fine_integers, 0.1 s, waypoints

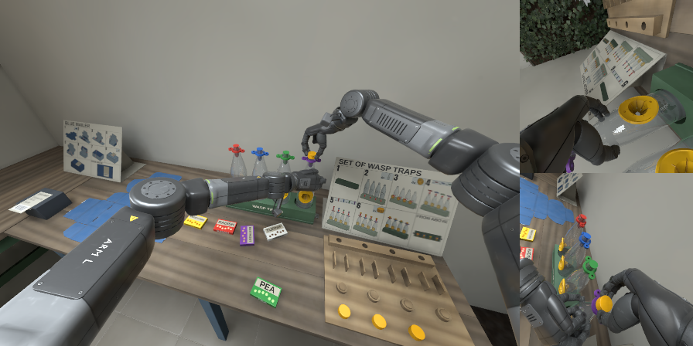R 652 -188 312, 0 0 -100, 81 58 0, 23, tips 13 28 124, 24 64 125, 7 67 125, -10 42 57, -22 41 52. L 645 -189 205, 89 -25 -37, 26 96 -1, 53, tips 15 -14 125, 24 -82 126, 6 -80 125, -10 -43 56, -22 -41 51. Base. Head 0 36. Camera 85 -2 645, 80 0 -59, 0 -100 0
65157,-18770,31172,-14330,-27955,72,2262,1345,2778,12386,2352,6426,12491,673,6655,12496,-998,4230,5721,-2206,4114,5189,64542,-18854,20506,2582,19397,-1818,5278,1523,-1355,12454,2364,-8235,12551,583,-8032,12522,-998,-4325,5585,-2174,-4141,5079,0,0,0,16,6271

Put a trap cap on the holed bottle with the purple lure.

65154,-18753,31083,-21656,-22709,105,809,1652,5249,11585,2177,5504,12199,581,5257,12001,-998,4330,5621,-2196,4187,5113,64509,-18872,20491,2579,19394,-1807,3859,1658,-4452,11754,2265,-6527,12355,552,-6614,12196,-1010,-4351,5565,-2135,-4142,5078,-7,-30,-3,39,6286
